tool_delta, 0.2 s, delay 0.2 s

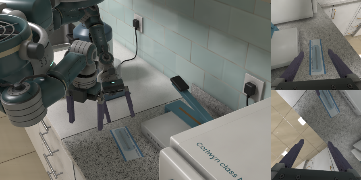R -155 591 810, -6 100 4, 95 7 -32, 80. L -66 720 1020, 26 64 -72, -94 0 -34, 80. Camera 813, -1 51 86, 100 2 0

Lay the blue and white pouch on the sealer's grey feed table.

R500500500 L494500521500500500500
